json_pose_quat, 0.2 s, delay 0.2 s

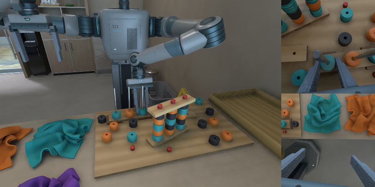R 434 -358 312, 0 0 -100, 0 -100 0, 128. L 474 67 46, 41 6 -91, 14 -99 0, 41. Base. Camera 1102 -14 495, -87 10 -48, 11 99 2
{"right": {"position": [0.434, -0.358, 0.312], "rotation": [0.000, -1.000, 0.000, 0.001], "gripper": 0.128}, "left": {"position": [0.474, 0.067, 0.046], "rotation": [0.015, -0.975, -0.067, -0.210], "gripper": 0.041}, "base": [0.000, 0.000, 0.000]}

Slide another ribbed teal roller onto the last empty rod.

{"right": {"rotation": [0.000, -1.000, 0.000, 0.000]}, "left": {"position": [0.474, 0.068, 0.046], "rotation": [0.011, -0.975, -0.068, -0.210], "gripper": 0.052}}
